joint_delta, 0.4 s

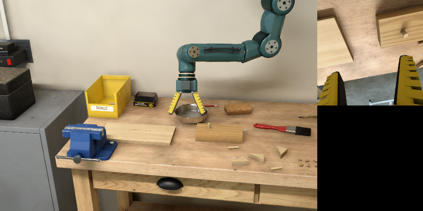R joints 67 -29 27 97 20 -89 109, 129 -246 112, 36 3 -93, -9 100 0, 92. Torso joints 573. Base. Camera 1430 -68 731, -89 -20 -40, -20 98 -4

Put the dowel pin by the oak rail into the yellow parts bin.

R479476502520493508514489
